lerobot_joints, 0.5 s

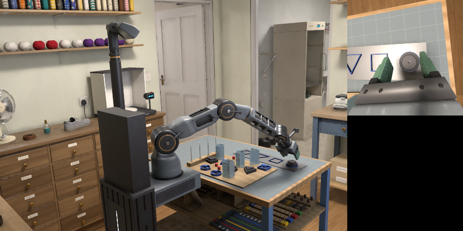R joints 27 63 61 46 27 113, 709 -263 69, 65 4 -76, 6 -100 0, 64. Torso joints 555. Base. Camera -852 -1131 695, 64 74 -22, 75 -66 -6
{"j1.pos": 27.1, "j2.pos": 62.6, "j3.pos": 61.5, "j4.pos": 45.7, "j5.pos": 27.2, "j6.pos": 113.3, "grip.pos": 68, "t1.pos": 555.2, "forward.pos": 0.0, "left.pos": 0.0, "turn_left.pos": 0.0}

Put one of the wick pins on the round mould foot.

{"j1.pos": 25.5, "j2.pos": 43.3, "j3.pos": 85.1, "j4.pos": 51.4, "j5.pos": 34.7, "j6.pos": 95.1, "grip.pos": 32, "t1.pos": 555.2, "forward.pos": -0.1, "left.pos": 0.0, "turn_left.pos": 0.0}
